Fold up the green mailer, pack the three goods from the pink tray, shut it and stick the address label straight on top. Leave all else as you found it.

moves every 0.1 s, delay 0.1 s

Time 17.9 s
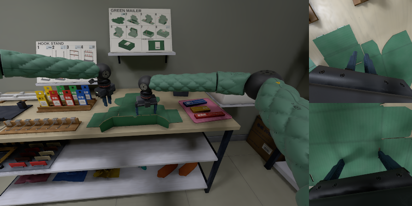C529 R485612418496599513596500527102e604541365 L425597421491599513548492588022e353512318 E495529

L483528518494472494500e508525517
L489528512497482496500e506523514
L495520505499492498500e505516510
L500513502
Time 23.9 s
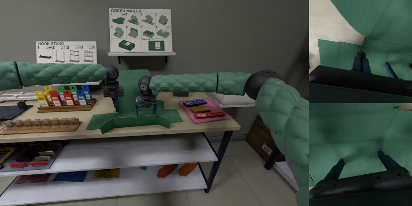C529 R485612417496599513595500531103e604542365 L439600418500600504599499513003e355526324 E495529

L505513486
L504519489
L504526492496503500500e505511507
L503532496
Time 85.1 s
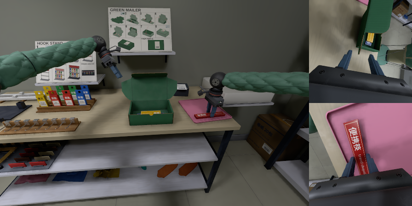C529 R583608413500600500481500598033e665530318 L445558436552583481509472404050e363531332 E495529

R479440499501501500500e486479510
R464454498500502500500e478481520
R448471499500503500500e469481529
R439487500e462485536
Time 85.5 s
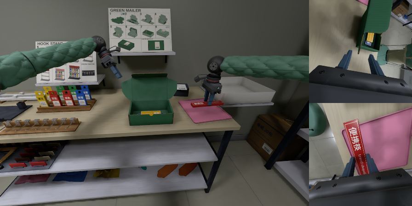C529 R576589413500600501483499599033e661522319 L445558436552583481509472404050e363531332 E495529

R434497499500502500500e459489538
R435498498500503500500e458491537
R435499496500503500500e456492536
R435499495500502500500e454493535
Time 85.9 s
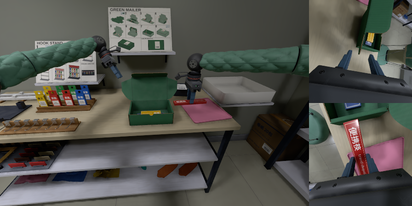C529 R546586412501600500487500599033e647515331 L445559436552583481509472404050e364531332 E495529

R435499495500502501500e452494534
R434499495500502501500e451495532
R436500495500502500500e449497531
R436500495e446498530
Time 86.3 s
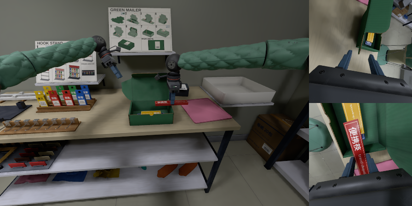C529 R523586410500600500490500599033e629510343 L445558436552583481509472404050e364530332 E495529

R438499496e447498526
R440499495e448501524
R463499497
R487499498
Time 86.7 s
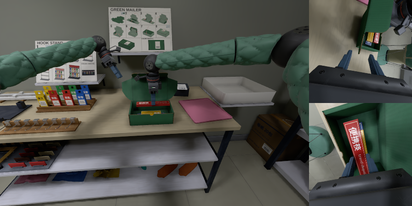C529 R494587408501600500491500600033e608507353 L445559436552583481509472404050e364530332 E495529

hold
R503498499
hold
hold
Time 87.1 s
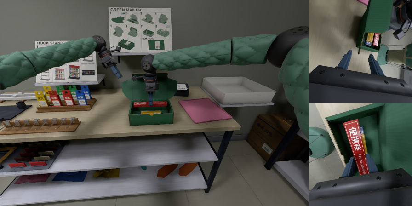C529 R493587408500600500491500600033e605507354 L446558436552583481509472404050e364530332 E495529

R501499500
R502499500
hold
hold
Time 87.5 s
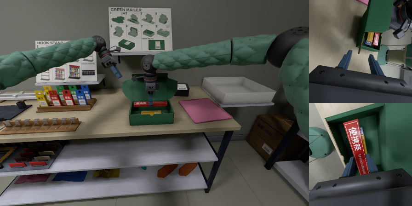C529 R493587408501600500491500600033e605508354 L445559436552583481509472404050e364530332 E495529

hold
hold
R501510499
R501523499
R501530499e495519509
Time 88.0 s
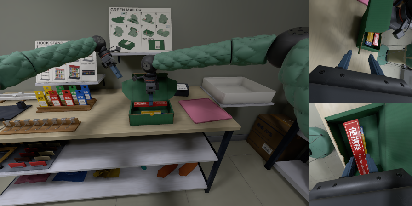C529 R493587408500600500491500600033e605508354 L445559436552583481509472404050e364530332 E495529

R501528499e494516508
R501519499
R501511499500500500517
R501503499
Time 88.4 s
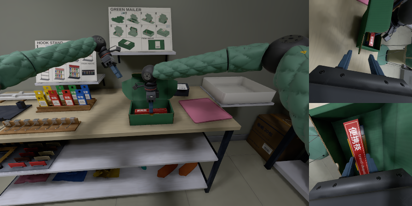C529 R493600408500600500491500600033e605513356 L445558436552583481509472404050e364530332 E495529

hold
hold
hold
hold
R508472498
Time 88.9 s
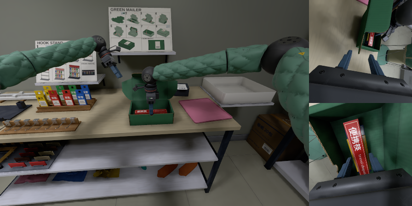C529 R493601408501600500491500600050e605514356 L445558436552583481509472404050e364530332 E495529

R518447497500500501500e515484488
R535443498498501506500e535490481
R550457499494502510500e549507479
R562468503492502512500e556519477
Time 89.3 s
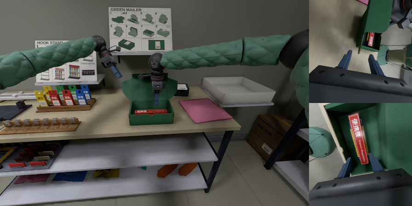C529 R503583408495600498492502600050e614508351 L446558436553583481509472404050e365530332 E495529

R564473507492502513500e552522477
R560471513492502513500e541521481
R555465520491502513500e529518486
R546460530491502513500e513515496
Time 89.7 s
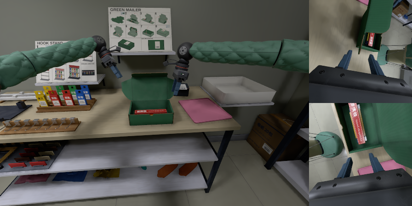C529 R528571412477596486493513599050e637515339 L445558436552583481509472404050e364530332 E495529

R535459538492502512500e497513507
R522462548493501512500e478510521
R507472553493501512500e463510531
R487493548494501509500e454513536
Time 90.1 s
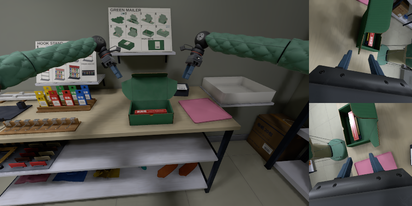C529 R542555431459588475492523597050e639519339 L445558436552583481509472404050e364531332 E495529

R473513537497501505500e455517534
R477515519499501502500e468514524
R489505505
hold
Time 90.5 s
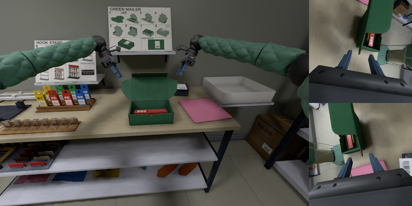C529 R535558443452583471491528596050e626523349 L445559436552583481509472404050e364530331 E495529

hold
hold
hold
R498500500
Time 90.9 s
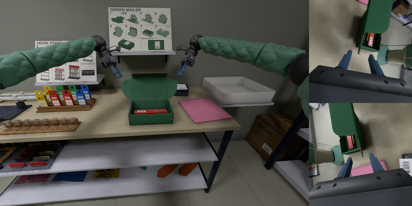C529 R535558443452583472492527596050e626523349 L445558436552583481509472404050e364530332 E495529

R498499499
hold
R499498498
hold
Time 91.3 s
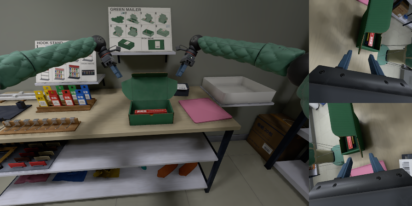C529 R534558443452583472492527596050e626523349 L445558436552583481509472404050e364530331 E495529

R499499499
R497503498500500500486 L502503498500501500486
R491514494 L509514495
R486523491500500500470 L515523492500500500470
R486524491e493513508 L515524492e505513506
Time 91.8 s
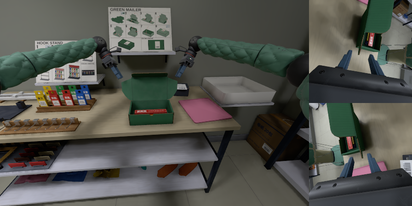C529 R533561443452583472491527596036e626524350 L447561435552583480508472404050e364532332 E495529

R489516493500500500480e492508507 L511516494500499500460
R495506495 L505507496500500500460
R498501497 L501501498501500500500
hold
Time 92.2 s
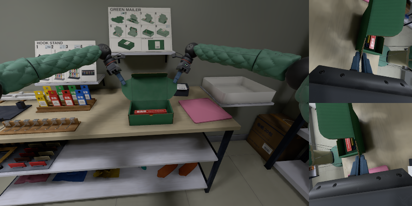C529 R528568440452583472491528596002e627526350 L452569433552583480509472404002e363534332 E495529

R499501497501504499500 L500498497500496501500
R499499491502517496500 L501497491502483505500
R498498484505529492500e522484481 L503496485504471508500
R496497479507537491500e524474475 L505495480505463510500
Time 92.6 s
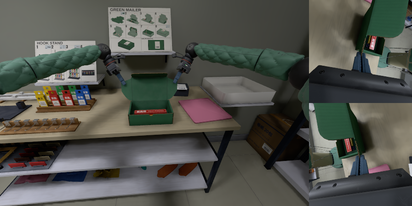C529 R528568439452585477501527596002e630525348 L452569432551585486519473405002e360533329 E495529

R494498478507540491500e517469476 L507496479506461510500
R492499480507540492500e508467480 L510497481506461509500
R491501483506537493500e498465485 L511498484505463507500
R490502484506535495500e488462490 L512499486505465506500
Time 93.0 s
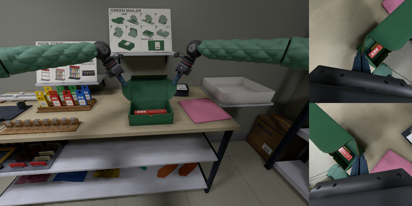C529 R527566431459590513556513582002e641511336 L455567425538590520569487429002e351520318 E495529

R489503485506535496500e481460493 L513500487506465505500
R489503486507534497500e474462497 L514501487506466504500
R488504487507534498500e467464501 L514502489506467503500
R487505488507535499500e464472507 L515502490507466502500
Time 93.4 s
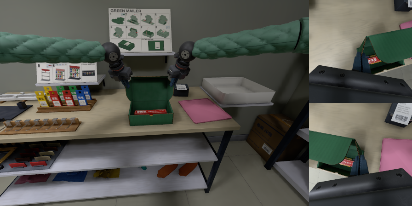C529 R523566425478589539590503544002e636494330 L460567420515589542596497473002e356503315 E495529

R487506489507534500500e471496518 L515503490507467501500e534485517
R491510484514527502500e488514519 L513508485515473500500e519503517
R496515479523515503500e502518512 L509513480524485500500
R500520476528505503500e506517508 L505517476528496501500
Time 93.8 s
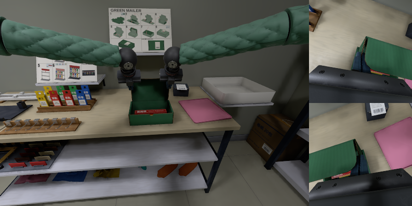C529 R518568420501581558600500498002e626487332 L465568415489581557598499520002e367494319 E495529

R501522476529500502500e505520511 L502520476528501502500
R501523479529498501500e502527517 L501522478529502503500
R501525483529498501500e496533523 L501524482529502503500
R501525485529498501500e494541527 L501524485528502503500
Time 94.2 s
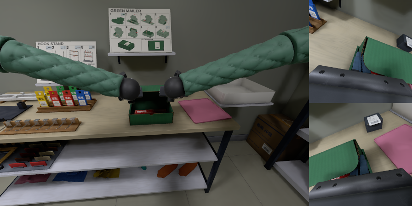C529 R519575412500555584600506496002e630495336 L466576407485554583597494522002e365499321 E495529

R500524487527498500500e498556529 L501523487527502503500e510539526
R500520491523499499500e503565526 L501520490523502503500e505548525
R500516493519499499500e506561519 L501516493519502503500e497551520
R500511495514498499512e505546512 L500511495513502503512e495544512
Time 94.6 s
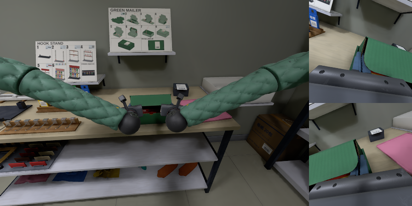C529 R519586405497514599600509502002e630515345 L466586401485514598598491516002e368513330 E495529

R499504497507499499500e502524506 L500504496507501502500e498525507
R499499498
hold
R500498497500500499500 L500499497499501501500
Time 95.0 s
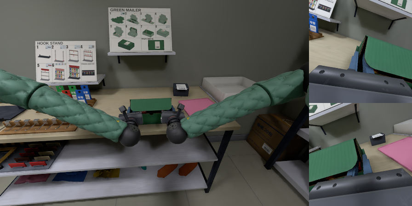C529 R519590404495502600600508505014e632527347 L467590399486502599599492514014e367524332 E495529

R501497491498499497500e509510497 L499497492497502502500
R503491484494497495500e521509488 L498492484494503504500
R507480477488494491500e529488475 L497480477487506507500
R508475476485492489500e528471469 L495475475483507509500
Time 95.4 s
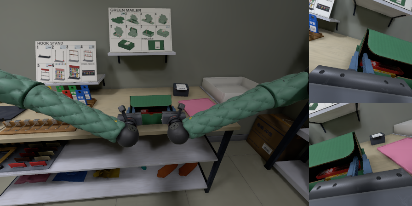C529 R520589401494506600600504506014e636529345 L467589396489506599599496511014e365521330 E495529

R504481484490495492500 L496481483489505506500
hold
hold
hold
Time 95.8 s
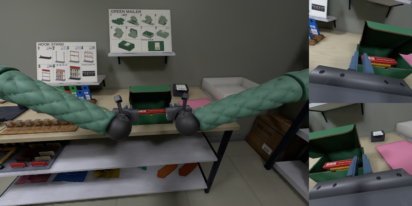C529 R522582396488521597599494513014e644520338 L465582390495520598600506504014e359510323 E495529

R500498498
hold
R500497496 L499496496
R501497497 L499497497
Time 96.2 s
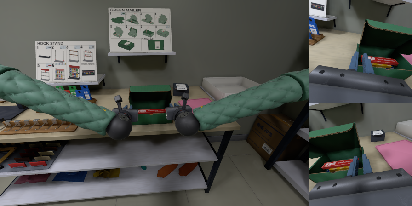C529 R522582395488521597599494513014e644520337 L465582390495521598600505504014e359510321 E495529

R501497497 L499497497
hold
hold
R500498499500499498486 L497497499498502501540
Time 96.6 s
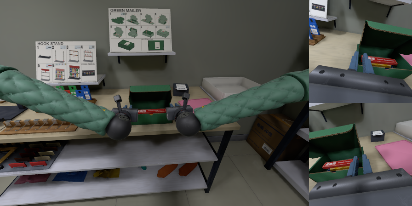C529 R523581394488521597599494513014e645520336 L465582389495521598600505504014e358510321 E495529

R502499502502494488500e509508495 L486492501491509506540
R505499504503490477500e515511490 L473486502484517512537e457473443
R505500504504489473500e517513489 L470481502481520513500e452477436
R504500504504489474500e516515490 L475477502481520512500e458493445
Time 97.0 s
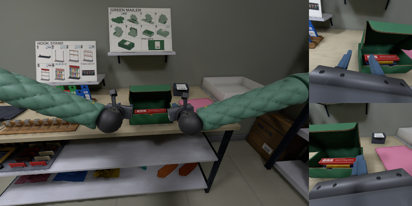C529 R524582395484521597595478520000e648521333 L460579390504533594599514491054e349503308 E495529

R504503506503489475500e513511491 L480477504482519512500e468500457
R503503507503490477500e510507493 L488476505483518512500e485491471
R502501506503490479500e507505495 L496473505485517511500e504474482
R501501505503491480500e505503496 L501472505485516510500e510475493
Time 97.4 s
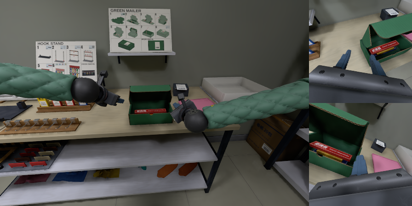C529 R526583399477523595576444532000e655525329 L451570392520558579588524460056e336500288 E495529

R501501505503491478500e504504497 L504471505485516511500e509490504
R500502505503490477500e502501498 L506473505484517512500e507507518
R499503506503490477500e502502498 L508473505483518512500e511512528
R498503507503489474500e500499500 L517476506481520513500e526501538
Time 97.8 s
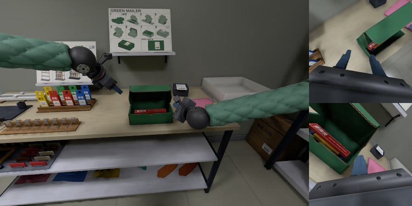C529 R526584401473526593554424537000e657526327 L452559395526574562575525438056e338494287 E495529

R498505507504487469500e498497501 L528479508478524516500e546490550
R497505509504486468500e495498505 L539486509476526517500e561486559
R495509512504487470500e489495510 L544494508475526517500e571491563
R495510509502491480500e488494511 L545500508477525517500e577496562
